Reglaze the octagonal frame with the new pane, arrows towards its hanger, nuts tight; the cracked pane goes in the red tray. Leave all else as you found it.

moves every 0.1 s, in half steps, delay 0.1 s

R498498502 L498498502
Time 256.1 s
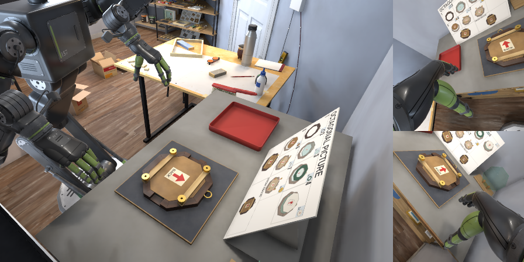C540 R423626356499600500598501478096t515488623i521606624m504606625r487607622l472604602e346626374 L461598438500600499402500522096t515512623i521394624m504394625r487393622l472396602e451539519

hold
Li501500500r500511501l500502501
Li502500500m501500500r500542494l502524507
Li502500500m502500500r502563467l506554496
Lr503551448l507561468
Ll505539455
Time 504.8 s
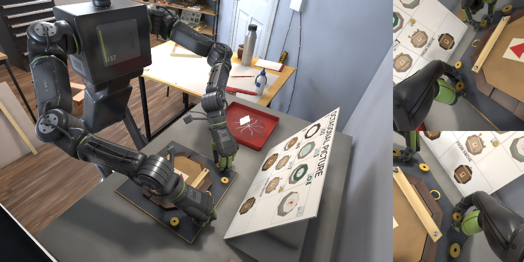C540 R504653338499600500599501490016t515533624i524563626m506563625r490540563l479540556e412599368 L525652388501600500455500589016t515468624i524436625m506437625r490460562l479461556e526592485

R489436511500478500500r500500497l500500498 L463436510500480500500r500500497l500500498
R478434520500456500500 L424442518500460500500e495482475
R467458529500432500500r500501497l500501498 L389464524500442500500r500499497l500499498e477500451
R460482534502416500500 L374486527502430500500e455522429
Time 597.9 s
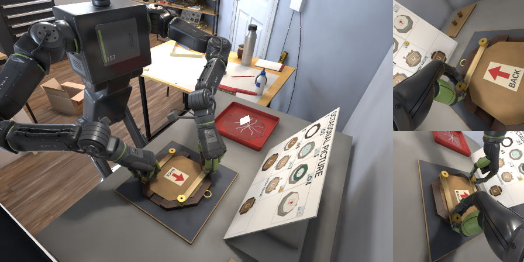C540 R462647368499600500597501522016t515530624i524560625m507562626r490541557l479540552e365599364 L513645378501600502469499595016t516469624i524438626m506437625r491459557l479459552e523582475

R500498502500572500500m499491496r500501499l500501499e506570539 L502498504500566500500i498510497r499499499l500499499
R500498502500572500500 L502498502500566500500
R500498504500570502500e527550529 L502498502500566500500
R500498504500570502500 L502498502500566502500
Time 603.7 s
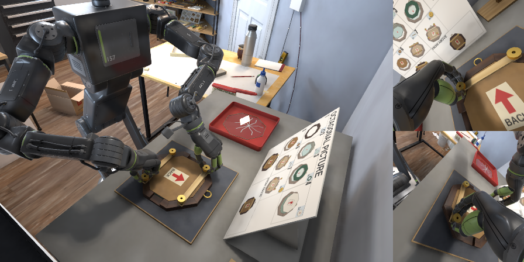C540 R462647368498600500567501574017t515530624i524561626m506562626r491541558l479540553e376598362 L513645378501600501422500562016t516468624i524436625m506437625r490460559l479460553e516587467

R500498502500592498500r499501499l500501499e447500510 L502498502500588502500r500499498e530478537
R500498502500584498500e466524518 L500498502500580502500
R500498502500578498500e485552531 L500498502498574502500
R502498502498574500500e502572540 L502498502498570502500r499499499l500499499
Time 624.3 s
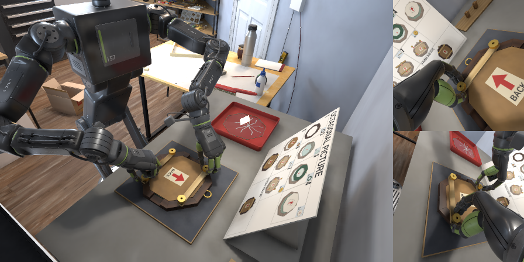C540 R462646368498600500581501558027t514526624i524568625m506568625r490539564l479539559e372601364 L513645379500600500435500576026t515474624i524432625m506433625r490458559l478460553e520584471

R502498502500386500500r500501501l500500501 L500496502500392500500l500500503
R502500504500390500500r500501501 L498500504502396500500r500500502l500500502
R500500504500396502500e598478505 L498502504502402500500e404500423
R498500504500422502500 L497502506502428500500
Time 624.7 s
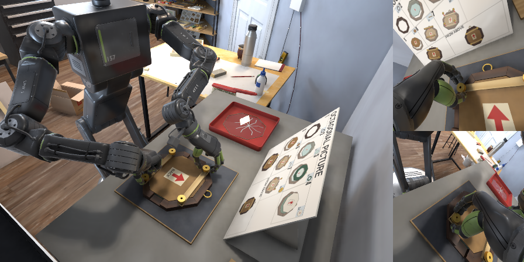C540 R462647368500600500513500599027t514526624i524568625m506568625r490540565l479539560e392600363 L513645378500600500400501510027t515474624i524432625m506432625r490459564l478460558e505587456

R500498502498462502500e536482502 L497498506502464500500r500501501l501500501
hold
Lr500501501
hold
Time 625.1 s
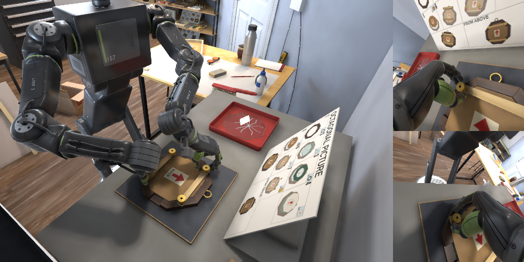C540 R462647368499600500477500597027t514526624i524568625m506568625r490540566l479539560e401596363 L512645378500600501403500476027t515474624i524432625m506432625r490460565l479461559e495586449

hold
R498498502500500500500t501504500i500496500m500495500 Lt500496500i500505500m500504500
hold
Rt500504500i500495500m500495500 Li500505500m500504500
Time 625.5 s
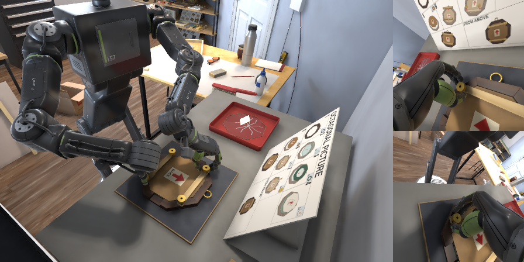C540 R462647368499600500477500597023t515528624i524566625m506566625r490540566l479539560e401596363 L512645378500600501403500476023t515473624i524434625m506434625r490460566l479461559e495586449

Rt500504500i500495500m501500500 Lt500497500i500505500m500504500
Rt500499500i500495500 Lt500502500i500501500m500504500
Ri500495500 Lt500499500i500501500m500501500
Rt500506498i499498499m499495498 Lt501489497i499506498m500504498r500500499l500500499
Rt501517495i498493497m499491497r500500497l500500498 Lt502479494i498511497m499508496r500500497l500500497
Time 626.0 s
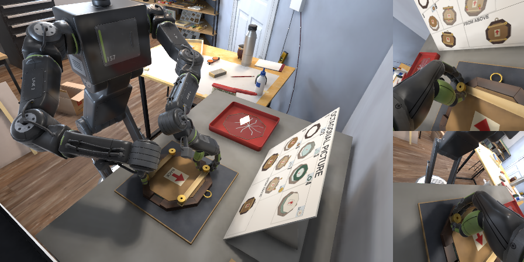C540 R462647368499600500477500597020t515528624i525561626m507565625r490540566l479539560e401596363 L513645379500600501403501476020t515472624i524437626m506437625r490460566l479461559e495586449

R500498502500504500500t502517495m499491497l501500497 L500498504498504500500t502481494i498510496
R502498502500530500500t502518495i498492497m499491497r500500497 L500498504498528500500t502482494i498511496m499509496r500500497
R502498504500560500500t502518494i498491497m499490496r500500497l501501497 L502498504500556500500r500500497l501499498
R502498504498588500500r500500497 L502498504500584500500i499512497l501499498
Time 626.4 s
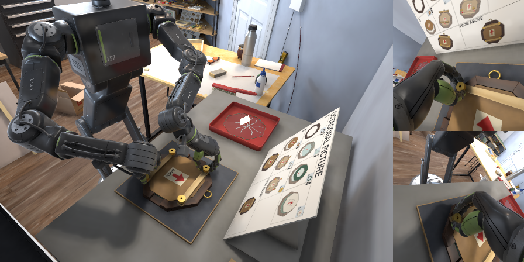C540 R462647368499600500492500600016t515531624i523561625m506564625r490540563l479539557e399597363 L512646378501600500400501490016t515469624i523437625m505439624r490460562l479460556e498587451

R502498504498608500500t501520493i499489496m500489495r500500497l500500498 L502498502500602500500r500500497l500499498e583492571
R502498502500618498500t501522492r500500497l500500498 L500498504500610500500t502481494i498512496r500500497l500500498
R500498502500618498500t501524491i498487496m500488495l500500498e395496501 L500500504500610502500t502478492i498513495m500509496l500500498e565486571
R500498502500610498500t502526490i497488496m500487495r500501497l500501498 L500500504500602502500t502475491i497515495m500511496r500499498l500499498
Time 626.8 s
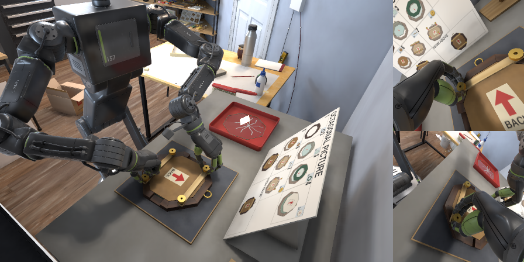C540 R462647368499600500565501576015t515532624i525560625m506563625r490540559l479539554e380600363 L513646378501600501420501560016t515469624i524437626m505439624r490460559l479460553e515586464

R500498502500598498500l500501498 L500500504500592502500t502475490i498516494m500511495l500499498
R502498502500590498500e456512515 L500500504500584502500r500499499e525480531
R502498504500580498500i498488495r499501499l500501499e475540525 L500500502500576502500r499499499
R502498504500574498500e492562535 L500500502500568502500
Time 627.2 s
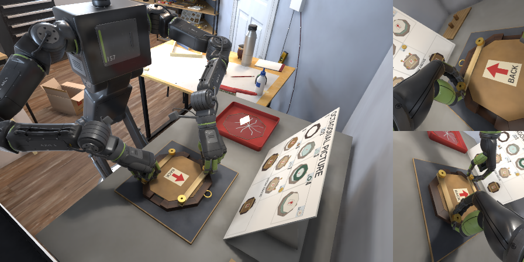C540 R462647368499600500599501515015t515531624i524560625m507563625r490541557l479540552e365599365 L513646379501600501475499597015t515468624i525437626m505439624r490459557l478459551e523582475

R502498502500570500500e508572541 L500500502500564502500
R500498502500570502500i498490496r500502499l500501499 L502500504500566500500r500499499
R500498504500572502500 L502498504500566500500
R500498502500572500500e537546528 L502498502500568500500
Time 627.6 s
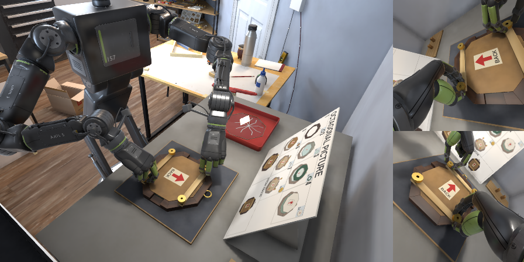C540 R462647368500600500593500464015t513532624i524559625m507564625r490543556l478542551e364612372 L513646379501600501523499597015t515468624i525438625m505439624r490458556l478459551e524582476

R500498502500566500500t504518494i498493497m499489495 L500500502500564500500
R500498504500560502500 L500500504498556500500
R500498504500542502500i498493498 L500498504498540500500
R500498502498518502500t506520493i498491497m499487494 L500498504500518500500t502479493i497514495m500509497r500499499
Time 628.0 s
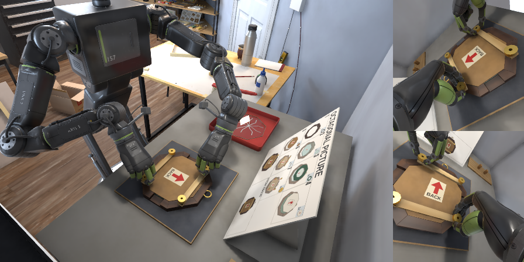C540 R463647368500600501567501426015t512532624i524560625m507565625r490543556l478542551e372620377 L513646378500600500562500578015t515468624i525438625m505439624r490458556l478459551e518587469

Rt507523492i498490497m498485494 Lt502482494i497513496m500507497
R498496502500502500500t508526490i498489496m498484493
Lt502479492i497514495m500509496
R500498502500500500500t507524491m500486494 Lt502477492i497515495m500510496
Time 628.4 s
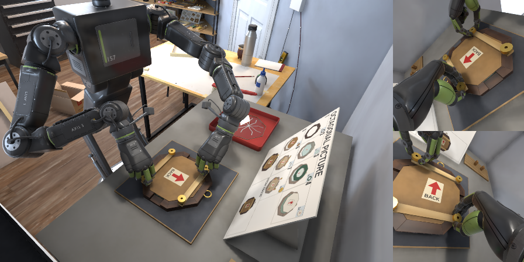C540 R463647368500600500564500423014t512533623i525560625m505563625r490543556l478542551e374622378 L513646378500600501566499575015t515469624i524437626m506439625r490457556l478459551e516587467

R500496502t503512496i498495498m500493497 Lt501489497i499507498m500505498
R500496502500498500500t500499500i500501500m500501500 L500498504500496500500t500501500i501500500m500499500
Rt500498500i500502500m500503500 L500498504500490500500t500502500i501498500m500498500
R498496502t500496500i500504500m500504500 L497498506500484500500t500504500i500496500m500496500
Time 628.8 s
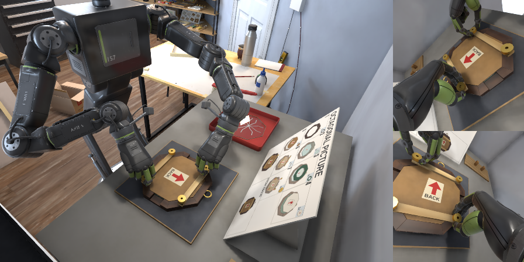C540 R463647368500600500565501424017t512531624i525561625m505565625r490543556l478542551e374622378 L513646378500600501564499577018t514470624i524436626m506438625r490457556l478459551e517587467

R498496502t500496500i500504500m500504500 L497498506500468498500t500504500i500496500m500496500
R498496502m500502500 L498496504500448498500e528480535
R498494502i500502500 L498492504498436500500i500498500
Rt501499500i500503500r500499502l500499501 L498492504498434502500m500499500r500501502l500501502
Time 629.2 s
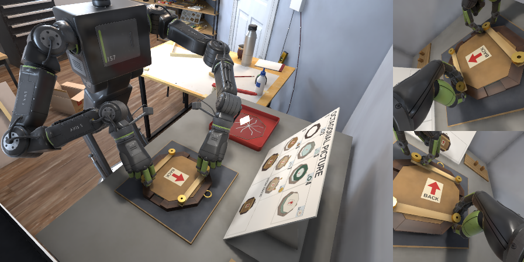C540 R462646368500600500565501424025t512527624i525565625m505568625r490543556l478542551e374621378 L513646379501600501539498592026t514474624i524432626m506433625r490457556l478459551e521585473

Rt502499500i499502500m501500500r500498504l500498504 L496496504500432502500m500499500r500502506l501503503e511486513
Ri499502500r500499503l500499503 L496496502500432500500e501510508
Rt502499500r500498506l501499505 L498498502500430500500r500501503l500501504e490540501
Rr500499505l501499504 L500498500498416500500m500499500r500500502l500500503e479554490
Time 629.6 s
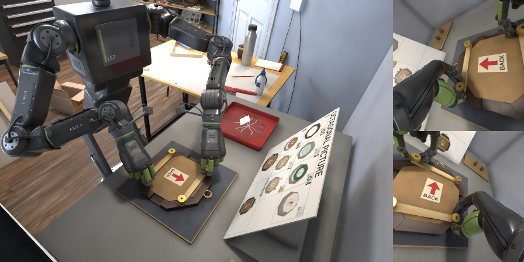C540 R462646368500600500565501424027t513526624i524568625m506568625r490542559l478540554e373621378 L512645379501600501490499600027t514474624i524432626m506432625r490459561l479461554e524582477

Rt501500501r500499505l500500503 L500496500498402500500r500500502
Rr500500502l500500502 L500496500500394500500l501500502
Rr500500502l500500502 L500496500500392498500t501500501r500500502
L498498502500390498500r500500502l500500502
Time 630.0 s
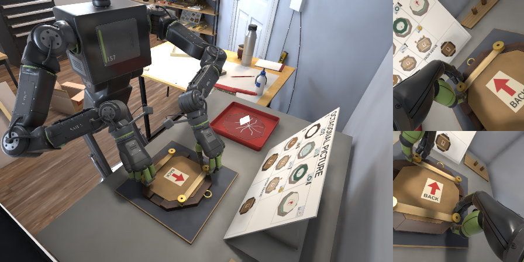C540 R462646368500600500565501424028t514525624i524568625m506568625r490540564l478540558e374621378 L513645379500600500434500575028t514474624i524432626m506432625r490459563l479461557e518591472

L498498504502390500500r500500502e425488415
Rl501499501 L498502504502398500500
R500502504 L500500502502406498500r500501501l500500501e410474420
L497504506502430500500
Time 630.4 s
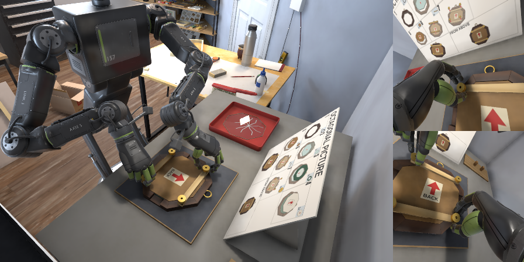C540 R462646368500600500565501424028t514526625i524568625m506568625r490541566l479539560e374621378 L512645378500600500400500499028t515474625i524432626m506432625r490459565l478461559e504590456

L500496504500468500500e463482468
L499498506500492500500
hold
Rt501502500m500499500 Lt500497500i500503500
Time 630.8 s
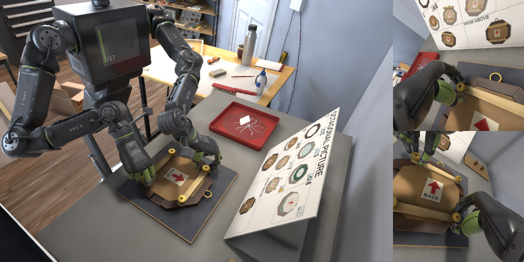C540 R462647368500600500565501424028t514526625i524568625m506568625r490540566l479539560e374621378 L512645379501600500403501476028t515474625i524432626m506432625r490460566l478461560e495587449

Rt501506500i500496500m500495500 Lt500494500i500506500m500504501
Lt500494500i500506500
Rt500505500i500496500m500495500 Lt500494499i499507499m500505500
R500498502i499500500m500495500 Lt500500499i499502499m500506499
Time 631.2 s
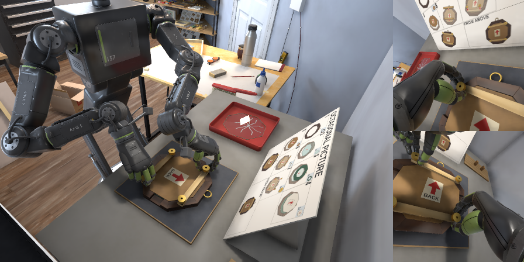C540 R462647368500600500565501424020t515530625i524565625m506565625r490540566l479539560e374621378 L512646379501600500403501476020t515470625i524436626m506435626r490460566l478461560e495587449

Rt500507498i499497499m500497499l500500499 Lm500506499
Rt501518494i498492498m500493497r500500497l500500498 Lt501490498i499505499m500503499
Rt502521492i499490497m500492495l501500497 Lt502478494i499510498m500506497r500499498l501499498
Rr500500497 Lt502476493i499511497m500507496r500500497
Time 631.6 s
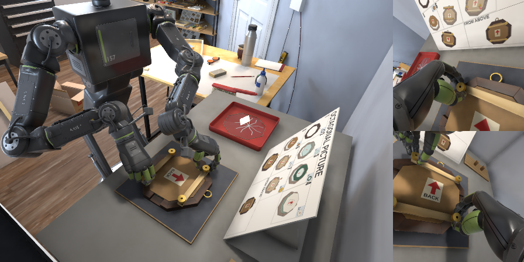C540 R462647368500600501565501424017t515532624i523564625m506563625r490540564l479539558e373621378 L512646379501600500403501476018t515470625i524437626m506437626r490460566l478461560e495587449

Ri499490497m499491496r500500497l501501497 L500498504500514500500i498512496m500509496r500500497l501499497
R502498502r500500497 L502498504500538500500r500500497
Rt502520493i498489497r500500497l500500498 L504498504500566500500r500500497l500500498
Rt502521493m500491497r500500497l500500498 L504498504500588500500r500500497l500500498
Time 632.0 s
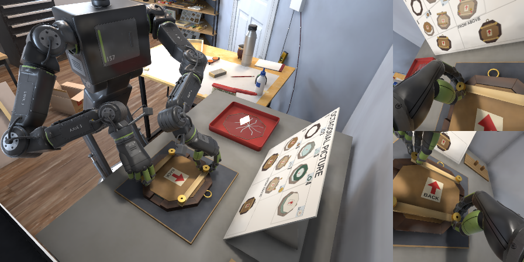C540 R462647368500600501565501424016t515532624i524564625m506562624r490540561l479540555e373621378 L512646378501600500400501495016t515468625i524437626m506437625r490460562l479460556e499588451

R502498504l500500498 L504498504500598500500t502476491i498513495m499511495r500500497l500500498e579490569
Rt503522492m500490496r500501497l500501498 L502498504500600500500t502473490i498515495m499512495l500499498
Rt503523492l500501498 L502500504500600502500t503471488i497516494m500512494r500499497l500499498
Rt503524491i498488496m500489495 L500498502500602502500m500511495l500499498e548486557
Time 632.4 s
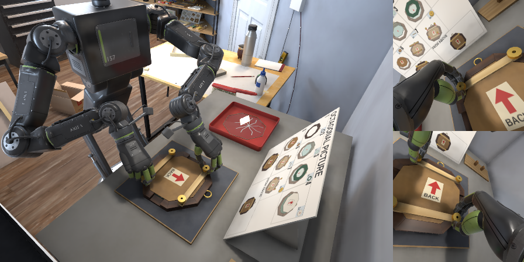C540 R462647368500600500565500424016t515532624i524564625m506562625r490541558l479540553e374621378 L513646379501600501421501561015t515468625i524437626m505439625r490460559l479460554e515587465

Rt504527490i498487496m500488495r499501499l500501499 L500498502500596502500t503474490i497516495m500509496l500499498
R502498504t504528489 L498498502500588502500t503472489i498518494m500510496r499499499e525480533
Rr499502499l500501499 L498498502498580500500t501480493i499514496m500506498l500499499
L498498502498566500500t500479492i498515495r499499499
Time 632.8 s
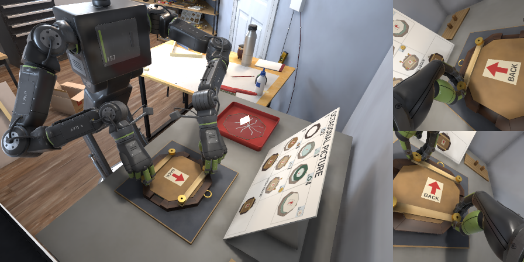C540 R462647368500600500565501424015t514533624i524563625m506562625r490542556l478541551e374621378 L513646379501600501477499597015t517467624i524436626m506439625r490459557l478458551e523583475

R502498504500500500500 L496498502498550502500t499476491i497517495m500507497r500498499
L498498502500528502500t499473489i497518493m500508496
L498498502t499472488i497518493m500509495
Lm500509496
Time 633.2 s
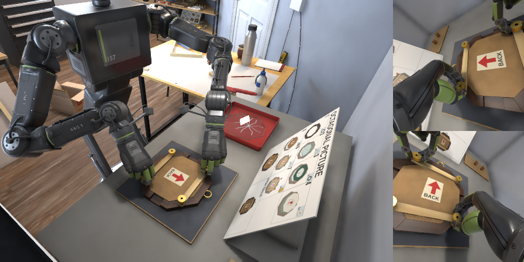C540 R462647368499600500565501424015t514533624i524563625m506562625r490543556l478542551e374621378 L513646379500600500506500600014t518467624i525437626m506440625r490457556l478458551e524583477

Lt498472488
Rt503520493i498491497m500491496 Lt498480493i497512496m500506498
Rt501506498i499497499m500497499 Lt499494498i499503499m500502499
Rt500499500i500501500m500501500 Lt500502500i500499500m500499500
Rt500497500i500503500m500503500 Lt500503500i500497500m500497500
Rt500494500i500505500m500505500 Lt499505500i500495500m500494500
Rt501481500i500518500m500519500r500499502l500499501 Lt498518499i499483499m501480500r500501502l500500503
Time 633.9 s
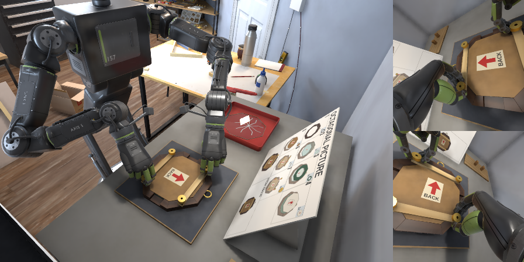C540 R462647368499600500565501424020t514530624i524565625m506564625r490543556l478542551e374621378 L513646378500600501507499600018t519470625i526436626m505438625r490457556l478458551e524583477

Rt501479499i500518500m500524499r500498506l501498505 Lt497522499i499481499m501472499r500502506l501502505
Rt501485500m500515500r500499504l500499504 Lt498516500i498485500m501483501r500502504l501503506
Rt500494500m500504500r501497504l501499506 Li499494500m501495500r500502506l500501503
Rr500499505 Lr500501505l500500502
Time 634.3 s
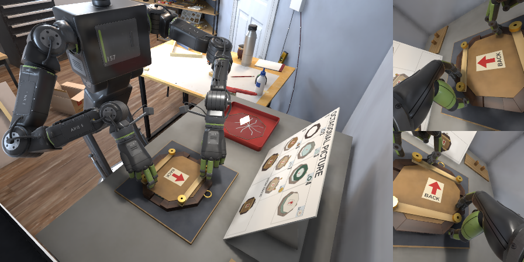C540 R463647368500600500565501424059t515510624i524583625m506586625r490541560l478540554e374621378 L513646378500600501507499600060t516490624i525417625m506413625r490459560l479460556e524583476

Rl501499504 Lm500502500l500500502
Rr500501503l500500502
R500492502r500500502l500500501 L500490504t499499500r500500501e502488500
R500472502r500500501 L497464508500498500500l501500501
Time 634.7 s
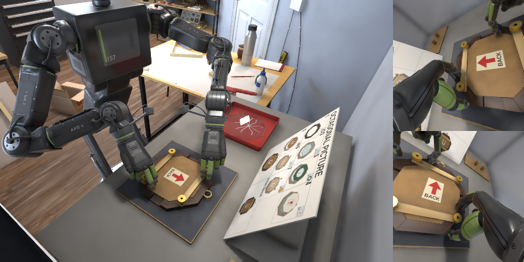C540 R463647368500600500565501424060t515509624i524584625m506585625r490540565l479539559e374621378 L513646378500600501507499600061t516491624i524416625m506416625r490460565l478460558e524583476

R496450498500494500500 L492436517500492500500
R492432485500480500500 L477426544500476500500l501501501
R485428470500462500500 L462432572500462500500
R479434455500444500500 L452444591500452500500
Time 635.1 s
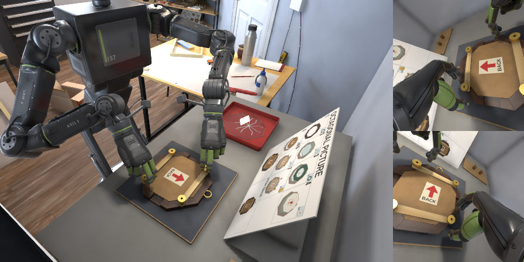C540 R462638366499600501569501428060t515509625i524584625m506585625r490540566l478539559e374618375 L511635382500600501499499600060t515491624i524416625m506416625r490460566l479461559e528576480

R474444447500436500500 L449454597500448500500
R476452445500438500500 L450460593502450500500
R479460451500446500500 L455464586502454500500e505480513
R486470464500458498500 L464472569502464500500
